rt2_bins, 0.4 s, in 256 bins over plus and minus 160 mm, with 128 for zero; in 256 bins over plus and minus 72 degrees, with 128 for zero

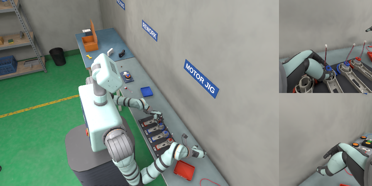R 493 -327 160, 67 41 -62, 51 -86 -1, 18, tips 13 18 104, 13 61 105, 6 37 62. L 415 -15 52, -2 -75 -66, -100 7 -5, 7, tips 13 -25 104, 13 -52 106, 5 -37 53. Base. Camera -23 -620 1080, 29 65 -70, 91 -41 0

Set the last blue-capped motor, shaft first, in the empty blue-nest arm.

0 128 128 128 128 128 128 197 128 128 128 128 128 128 128 128 128 128 127 127 139 128 129 255 128 131 129 128 126 129 128 128 128 128 128 128
